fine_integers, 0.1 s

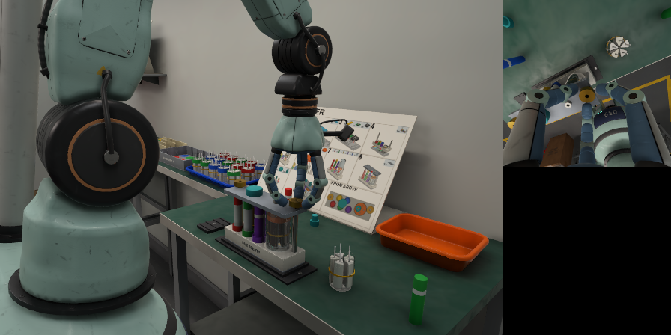R 291 -31 145, 1 1 -100, -86 -52 -1, 32, tips 0 -24 147, 21 12 147, -20 12 146. Base. Camera -169 -441 360, 63 73 -25, 76 -65 0
29061,-3056,14506,-27290,15419,-32,3167,0,-2401,14650,2054,1211,14655,-2046,1187,14640,0,0,0

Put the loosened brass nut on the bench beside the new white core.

29049,-3038,14529,-24714,19286,-48,3169,0,-2420,14567,2082,1233,14666,-2074,1209,14652,-2,1,0
